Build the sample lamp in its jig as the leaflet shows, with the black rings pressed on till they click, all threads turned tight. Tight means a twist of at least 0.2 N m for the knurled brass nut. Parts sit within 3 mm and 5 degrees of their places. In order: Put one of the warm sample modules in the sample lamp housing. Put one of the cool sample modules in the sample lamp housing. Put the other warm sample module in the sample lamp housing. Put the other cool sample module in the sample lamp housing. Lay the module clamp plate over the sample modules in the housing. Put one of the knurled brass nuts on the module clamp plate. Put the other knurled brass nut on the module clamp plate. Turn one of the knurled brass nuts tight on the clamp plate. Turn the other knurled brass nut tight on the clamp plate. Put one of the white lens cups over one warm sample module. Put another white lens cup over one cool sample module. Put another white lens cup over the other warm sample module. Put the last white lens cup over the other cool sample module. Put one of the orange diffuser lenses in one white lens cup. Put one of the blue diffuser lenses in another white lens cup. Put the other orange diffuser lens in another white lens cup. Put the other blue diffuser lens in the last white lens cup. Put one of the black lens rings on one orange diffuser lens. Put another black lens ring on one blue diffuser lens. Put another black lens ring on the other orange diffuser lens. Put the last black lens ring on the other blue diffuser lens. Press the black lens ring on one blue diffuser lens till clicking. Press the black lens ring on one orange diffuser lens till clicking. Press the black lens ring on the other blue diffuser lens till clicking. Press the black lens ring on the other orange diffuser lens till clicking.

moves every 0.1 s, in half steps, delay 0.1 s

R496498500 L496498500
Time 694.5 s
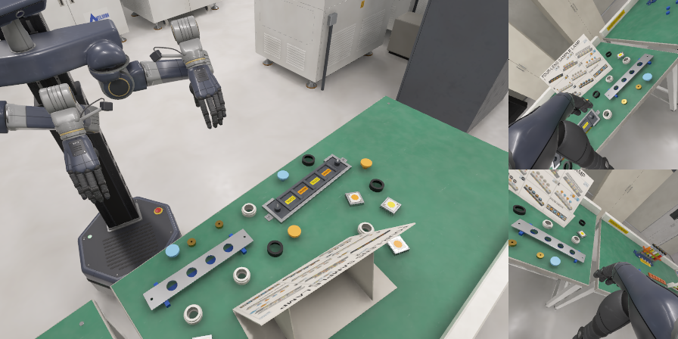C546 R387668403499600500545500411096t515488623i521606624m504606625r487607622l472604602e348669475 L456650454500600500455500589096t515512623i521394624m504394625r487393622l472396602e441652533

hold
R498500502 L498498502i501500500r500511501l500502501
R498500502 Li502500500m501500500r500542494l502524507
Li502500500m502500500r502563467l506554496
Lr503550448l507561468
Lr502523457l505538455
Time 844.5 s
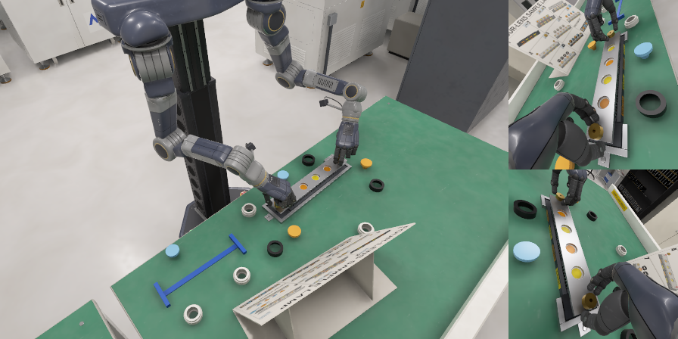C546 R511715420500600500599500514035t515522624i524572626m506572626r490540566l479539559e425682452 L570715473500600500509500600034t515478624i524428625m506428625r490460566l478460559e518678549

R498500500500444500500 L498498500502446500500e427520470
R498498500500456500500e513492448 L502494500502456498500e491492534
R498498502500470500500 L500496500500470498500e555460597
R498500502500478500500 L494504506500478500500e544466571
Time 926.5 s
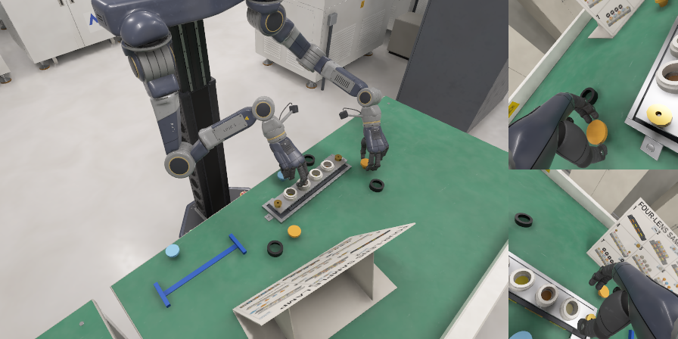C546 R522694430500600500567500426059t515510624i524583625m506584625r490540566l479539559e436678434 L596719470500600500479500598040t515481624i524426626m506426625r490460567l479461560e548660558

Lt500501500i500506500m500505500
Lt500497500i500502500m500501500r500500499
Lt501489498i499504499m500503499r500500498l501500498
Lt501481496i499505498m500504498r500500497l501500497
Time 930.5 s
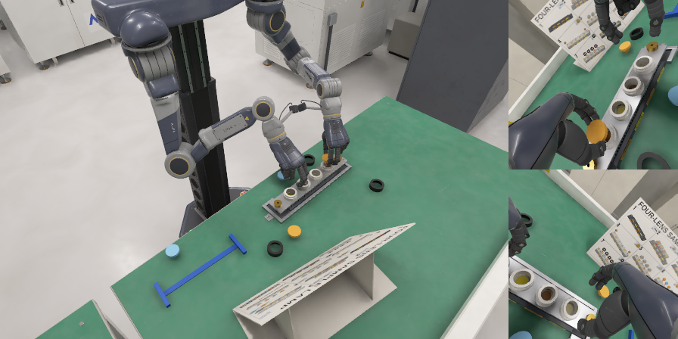C546 R522694430500600500567500426059t515510624i524583625m506584625r490540566l479539559e436678434 L558706463500600500479500598033t516478624i524429625m506429625r490458556l478458551e536665564

L500504502
L500510502
L498516500
L496518500
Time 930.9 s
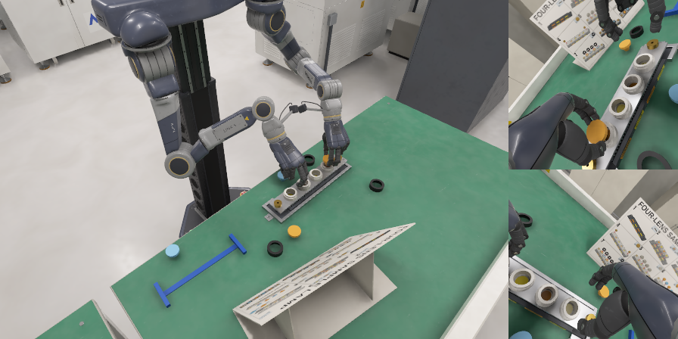C546 R522694430500600500567500426059t515510624i524583625m506584625r490540566l479539559e436678434 L558708463500600500479500598033t516478624i524429625m506429625r490458556l478458551e536665564

L498516500
L498514500
L496510500
L498506500
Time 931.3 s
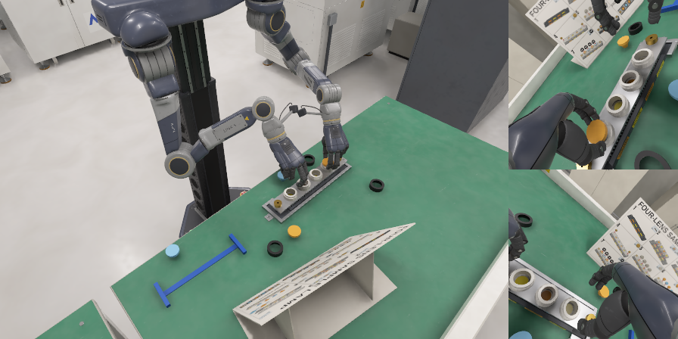C546 R522694430500600500567500426059t515510624i524583625m506584625r490540566l479539559e436678434 L558712463500600500479500598033t516478624i524429625m506429625r490458556l478458551e535666564

L498504500
hold
hold
Lt500487497i499507499m500506499
Lt500496499i500502499m500502499
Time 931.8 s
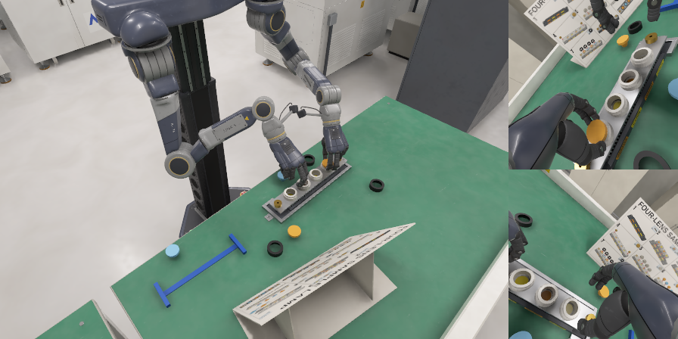C546 R522694430500600500567500426059t515510624i524583625m506584625r490540566l479539559e436678434 L558712463500600500479500598033t515478624i524429625m506429625r490458556l478458551e534666564

Lt500501500i500499500m500499500
Lt500502500i500498500m500498500
Lt500503500i500497500m500497500
Lt500504500i500496500m500496500
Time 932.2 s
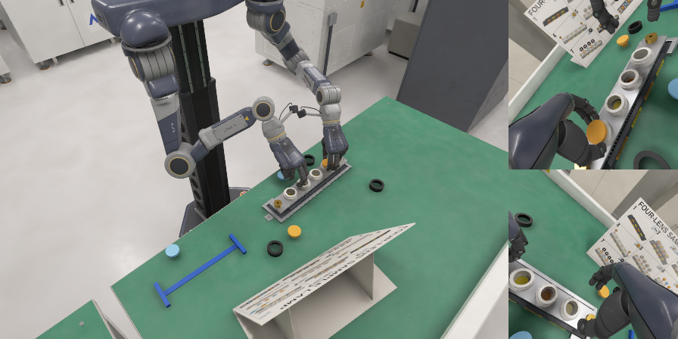C546 R522694430500600500567500426059t515510624i524583625m506584625r490540566l479539559e436678434 L558712463500600500479500598038t515480624i524427625m506427625r490458556l478458551e534666564

Lt500504500i500495500m500495500r500501502l501502502
Lm500497500r500502506l500501502
Lr500500505l501502505
Lr500500503l500500504
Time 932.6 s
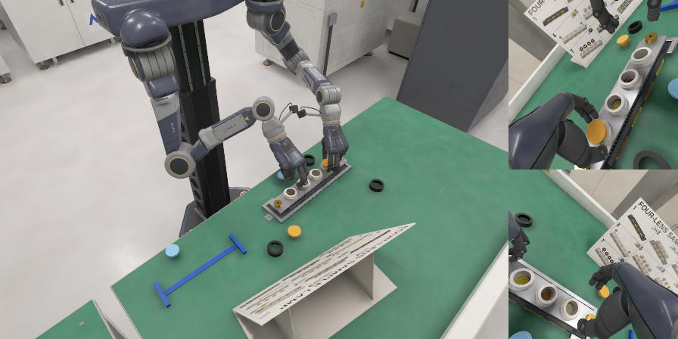C546 R522694430500600500567500426059t515510624i524583625m506584625r490540566l479539559e436678434 L558712463500600500479500598046t515484624i524422625m506422625r490459560l478459553e534666564

L498496502t500502500i500498500m500498500r500500502l500501502
L498478502r500500502l500500502
R496500502t500503500i500497500m500496500 L498454500r500500502
R494508514t500505500m500498500 L500432498r500500502
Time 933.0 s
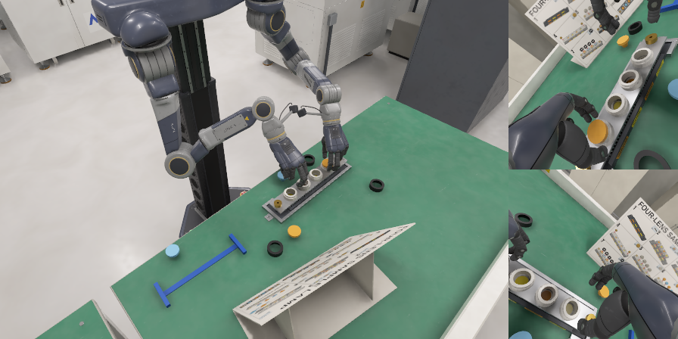C546 R522694430500600500567500426059t515510624i524583625m506584625r490540566l479539559e436678434 L558709463500600500479500598050t515486624i524420625m506421625r490459563l478460557e536665564

R493518526t500503500m500497500 L508418498r500500502l500500502
R491528540t500507500i499497500m500497500 L520410497
R489536550t500499500i500499500m500499500 L534408493r500501501
R488542556t500499500 L552430491502500500500l501501501
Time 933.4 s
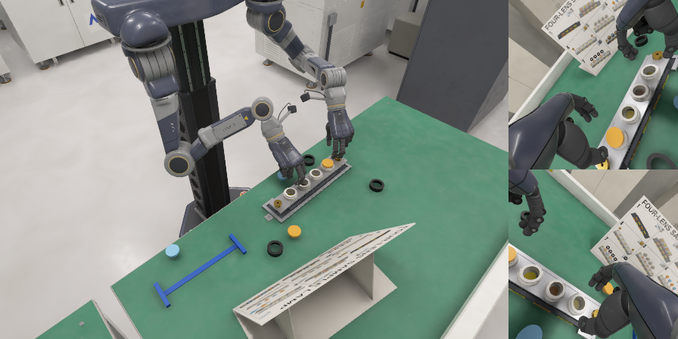C546 R521699437500600500567500426049t515516624i523580625m506580625r490540566l479539559e433680439 L562691463500600500479500598050t515486624i524420625m506421625r490459565l478460559e546660561

R488544562i500501500 L564458486
R488542560 L558486488
R489538552 L544504493
R489530542 L522508495
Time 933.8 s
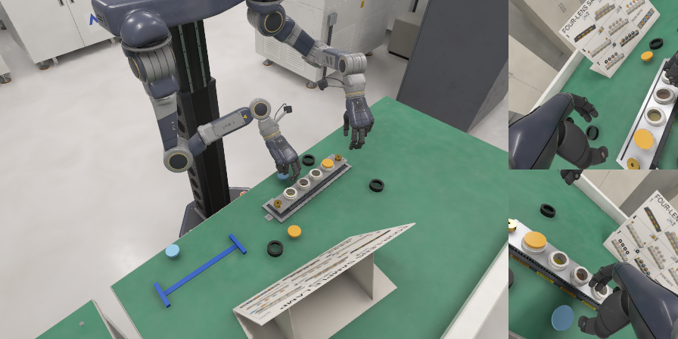C546 R519708450500600500567500426052t515514624i523580625m506580625r490540566l479539559e430682445 L575683460500600501479499598050t515486624i524420625m506420625r490460566l479461560e554655557

R491522532 L504502498
R494512516
hold
hold
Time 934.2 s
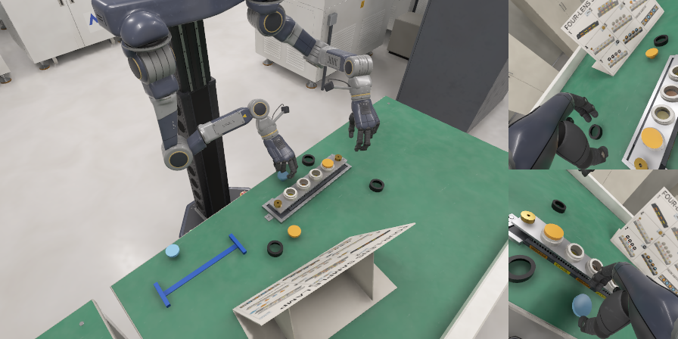C546 R518713456500600500567500426052t515514624i523580625m506580625r490540566l479539559e429682446 L577684460500600501479499598050t515486624i524420625m506420625r490460566l479461560e554655556

R498498500
hold
hold
L496498500
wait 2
R496514500
R496528500t500503500i500497500m500497500
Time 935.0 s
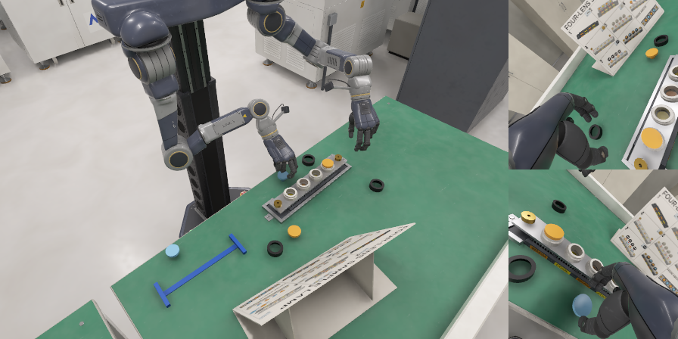C546 R518714456500600500567500426052t515514624i523580625m506580625r490540566l479539559e429682447 L577684460500600501479499598050t515486624i524420625m506420625r490460566l479461560e554655556

R496532502t500505500m500498500
R496526500500500500500t500502500m500497500
R496514500t500506499i500497499m500497499
Rt500499500i501500500m500499500
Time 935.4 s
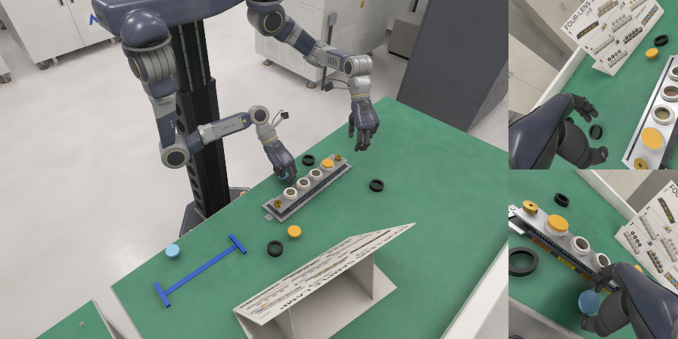C546 R518719456499600500567500426044t515518624i523577625m506577625r490540566l479539559e426682449 L577684460500600501479499598050t515486624i524420625m506420625r490460566l479461560e554655556

Ri500501500
Rt500502500i500497500m500497500
Rt500505500i500495500m500495500
hold
Rt500504500i500496500m500496500
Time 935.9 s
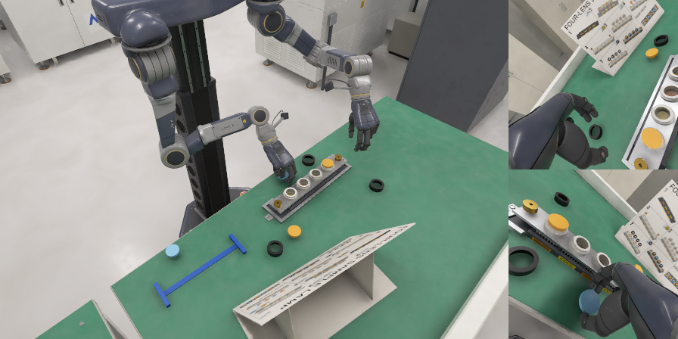C546 R518719456500600500567500426038t515520624i524573625m506573625r490540566l479539559e426682449 L577684460500600501479499598050t515486624i524420625m506420625r490460566l479461560e554655556

Rt500499500i500495500m501500500
Rt500503500i500499500m500499500
Rt500510498i499497499m500496499r500500499l500500499
Rt501517497i499495499m500493498r500500497l501500497
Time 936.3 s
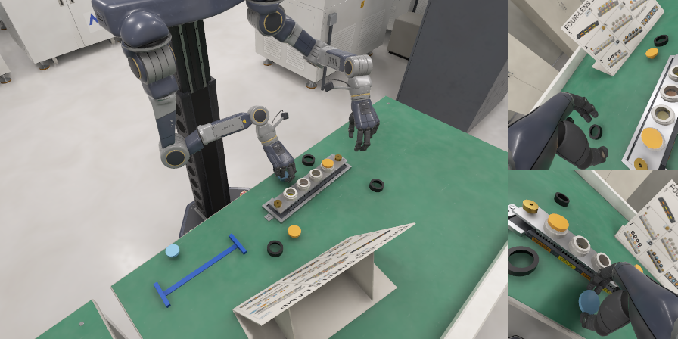C546 R518719456500600500567500426037t515520625i524571626m506573625r490540566l479539559e426682449 L577684460500600501479499598050t515486624i524420625m506420625r490460566l479461560e554655556

Rt501512497i499495499m500495498
Rt501512498i499494499m500493498r500500497l501501497
Ri499493499r500500497l501500497
Rl500500498
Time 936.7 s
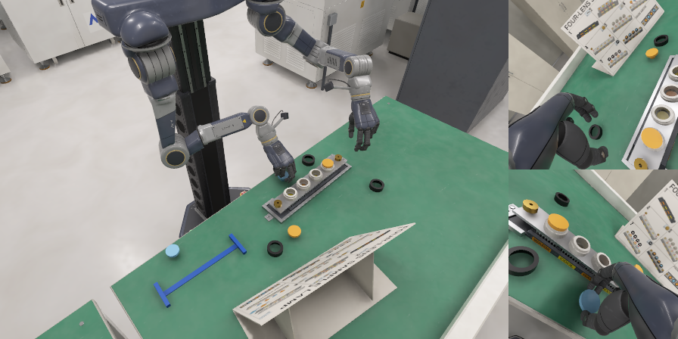C546 R518719456500600500567500426035t515522624i524572625m506572625r490540562l479539556e426682449 L577684460500600501479499598050t515486624i524420625m506420625r490460566l479461560e554655556

Rt501513497r500500497l500500498
R498496500t501514497l500500498
R498478500t501515497r500501497l500501498
R500456500i499493498m500493498e523494473
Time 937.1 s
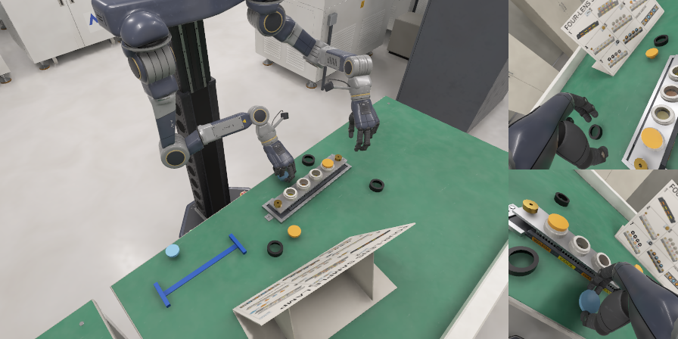C546 R518719456499600500567500426034t515522624i524571626m506572625r490540559l479539553e427682449 L577684460500600501479499598050t515486624i524420625m506420625r490460566l479461560e554655556

R508438498l500501499e545488455
R522430493m500492498r499501499l500501499e568482444
R554448493t502517496i499492499
R586470490m500491498r500501499l500501499
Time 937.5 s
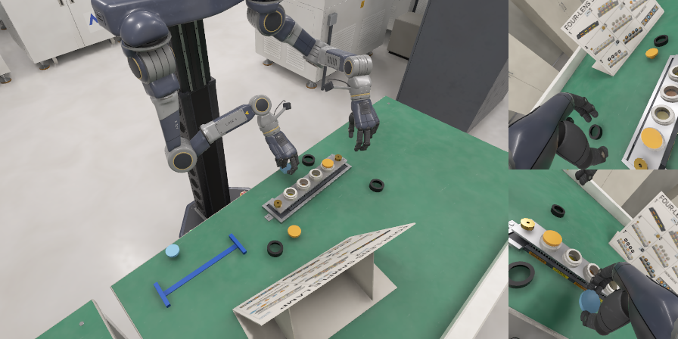C546 R522705455500600500567500426034t515522624i524571625m506572625r490542557l478541552e441678438 L577684460500600501479499598050t515486624i524420625m506420625r490460566l479461560e554655556

R594486489r500501499
R586498490
R564510492
R542516495
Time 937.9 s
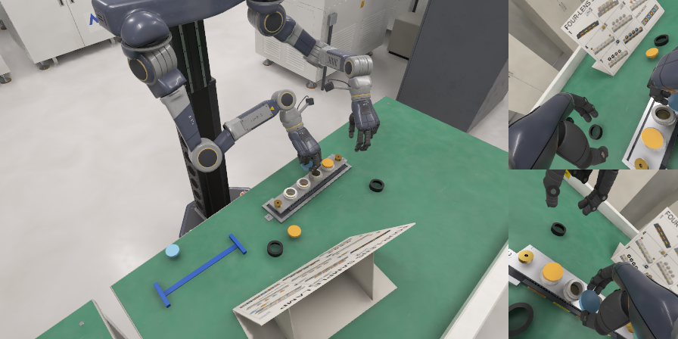C546 R542703453499600500567501426034t515522624i524571626m506572626r490542556l478542551e459670434 L577684460500600501479499598050t515486624i524420625m506420625r490460566l479461560e554655556

R520512495
hold
hold
hold
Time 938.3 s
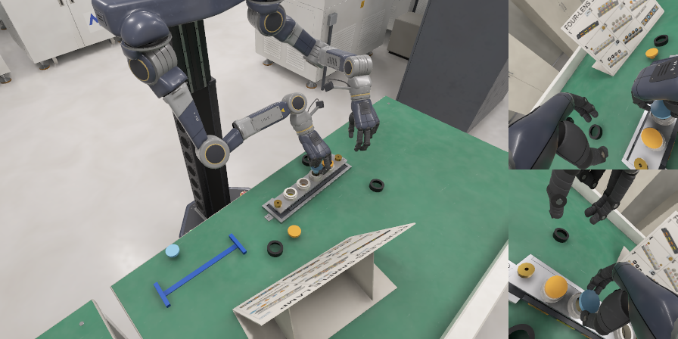C546 R546706452499600500567501426034t515522624i524571626m506572626r490542556l478542551e461670434 L577684460500600501479499598050t515486624i524420625m506420625r490460566l479461560e554655556

hold
hold
R496500500
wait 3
R498502500
R498504498
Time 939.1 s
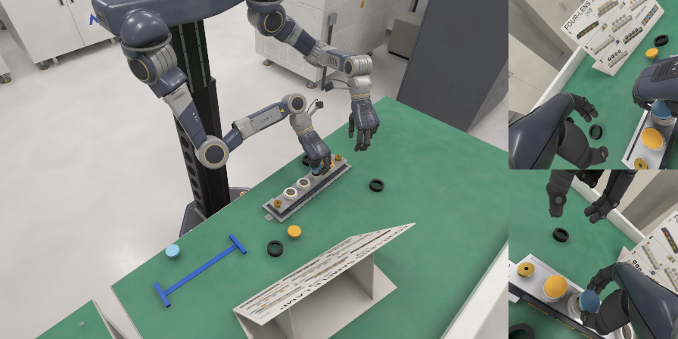C546 R546706452500600500567500426034t515522624i524571626m506572626r490542556l478542551e460670434 L577684460500600501479499598050t515486624i524420625m506420625r490460566l479461560e554655556

R498510498
R498516500
R498518500
R496514500
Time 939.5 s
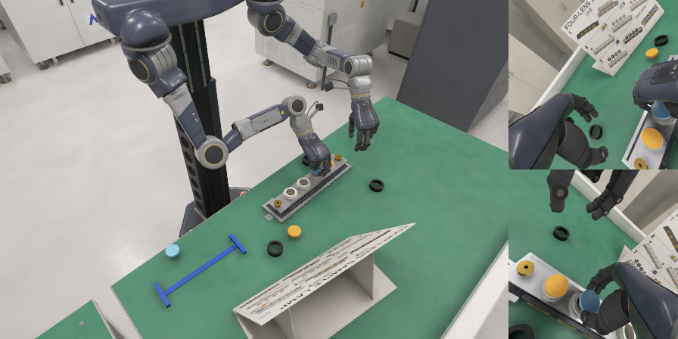C546 R546709452499600500567501426034t515522624i524571626m506572626r490542556l478542551e460670434 L577684460500600501479499598050t515486624i524420625m506420625r490460566l479461560e554655556

R498512500
R498510500
R496506500
R496504500
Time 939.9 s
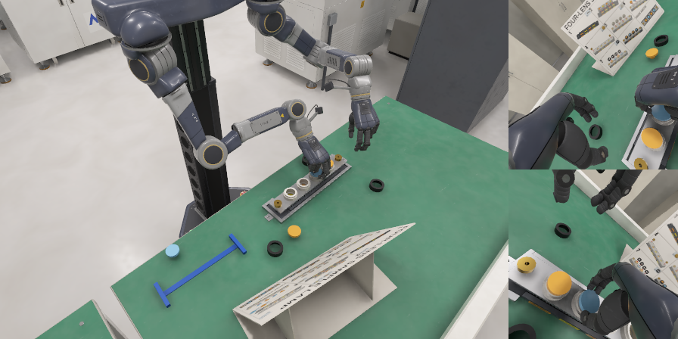C546 R546712452500600500567500426034t515522624i524571626m506572626r490542556l478542551e459671435 L577684460500600501479499598050t515486624i524420625m506420625r490460566l479461560e554655556

hold
hold
Rt501513497i499494498m500494498
Rt500504499i500498499m500498499
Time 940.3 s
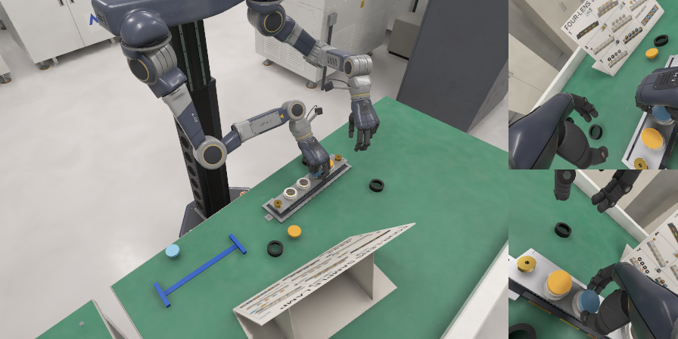C546 R546712452500600500567500426034t515522624i524571626m506572625r490542556l478542551e459671435 L577684460500600501479499598050t515486624i524420625m506420625r490460566l479461560e554655556

Rt500499500i500501500m500501500
Rt500498500i500502500m500502500
Rt500497500i500503500m500503500
Rt500496500i500504500m500504500
Rt500496500i500505500m500504500r500500503l500499504
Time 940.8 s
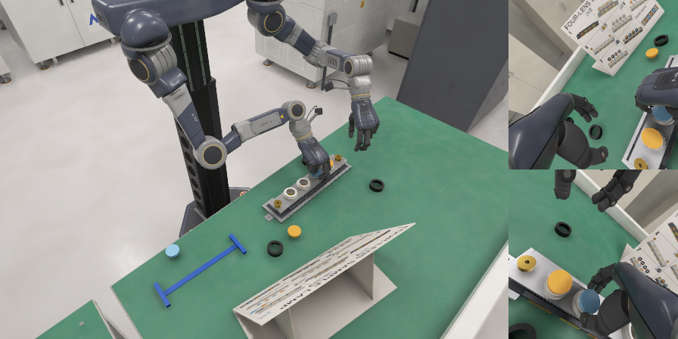C546 R546712452499600500567500426042t515518624i524575625m506575625r490542556l478542551e459671435 L577684460500600501479499598050t515486624i524420625m506420625r490460566l479461560e554655556

Rr500499504l500499503
Rr500498507l501498506
Rr500499504l500499503
R498496500t500498500i500502500m500502500r500500503l500500503
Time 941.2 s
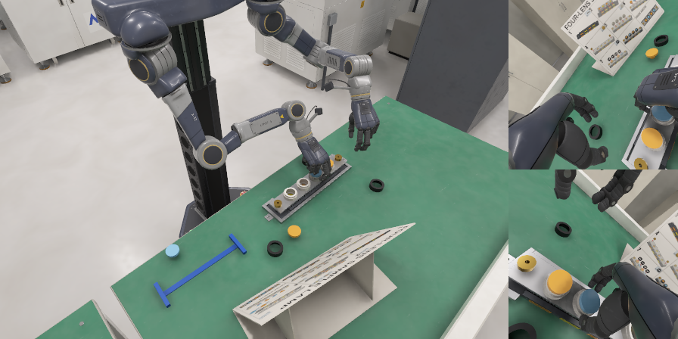C546 R546712452500600500567500426047t515516624i524578625m506578625r490541562l478539557e459671435 L577684460500600501479499598050t515486624i524420625m506420625r490460566l479461560e554655556

R498480500r500500502l500500502
R496466494i500501500r500499503l501499502
R485472470r500500502l501500501e490498482
R476484445r500500502l501500501
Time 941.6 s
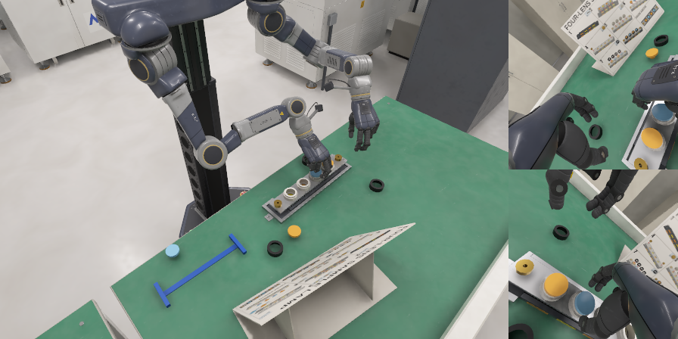C546 R545707449500600500567500426050t515514624i524580625m506580625r490540565l479539559e458671433 L577684460500600501479499598050t515486624i524420625m506420625r490460566l479461560e554655556

R468492425r500500501
R464496415t500499500i500501500
R462496413
R462498413
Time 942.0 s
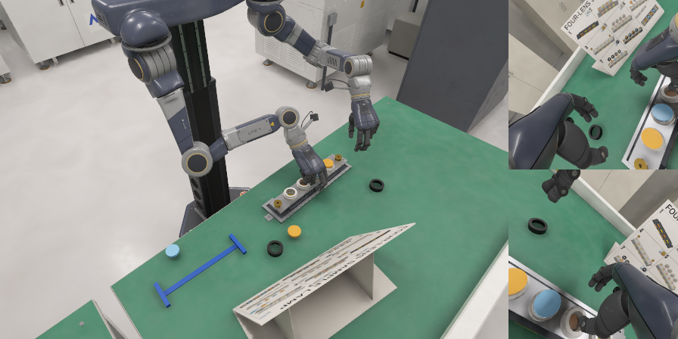C546 R538706431500600500567501426051t515514624i524580625m506580625r490540566l479539559e446674430 L577684459500600501479499598050t515486624i524420625m506420625r490460566l479461560e554655556

R464500413e452510491
R464500413e456506491
R462502413e460506497
R464506415e464506499
